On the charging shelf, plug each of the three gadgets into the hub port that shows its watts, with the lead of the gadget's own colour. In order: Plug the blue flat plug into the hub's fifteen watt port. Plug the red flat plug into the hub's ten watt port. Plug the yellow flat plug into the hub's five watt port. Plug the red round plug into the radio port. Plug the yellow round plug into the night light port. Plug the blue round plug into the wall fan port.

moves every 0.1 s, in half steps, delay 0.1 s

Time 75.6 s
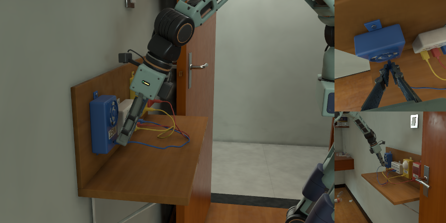C515 R473572455459591507516499599010e567462486

R472498506
R474498504
R470496506
R496502500500500500500
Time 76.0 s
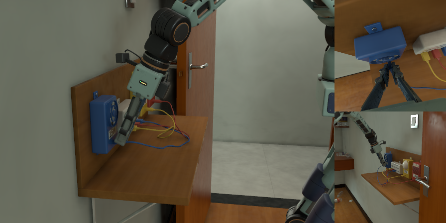C515 R472572455460591507516499599010e566464487

R498500500498500504500
hold
hold
hold
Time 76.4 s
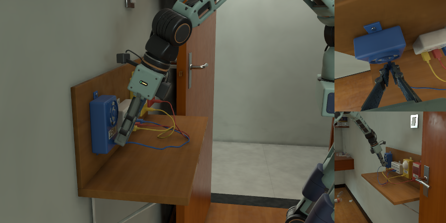C515 R473572455459591507516500599010e567462487

hold
R500496502500500504500
R502496502
hold
hold
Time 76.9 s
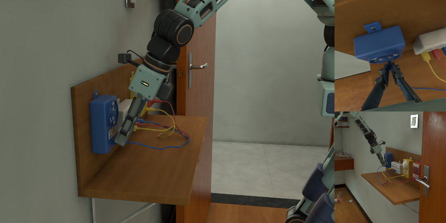C515 R473572455457590507516500599010e568462486

R500500500
hold
hold
hold
R500500500500500500510
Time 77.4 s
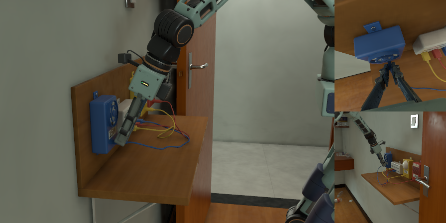C515 R473572455457590507516500599010e568462486

R500500500500500500506
hold
R502500500
R504494500
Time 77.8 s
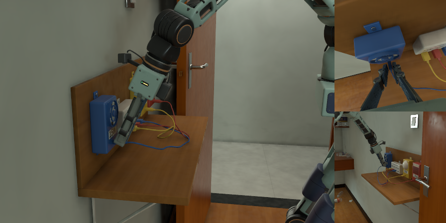C515 R473572455457590507516500599017e568462486

R510476499
R520458496500500500504
R538440493
R553430490500500500514
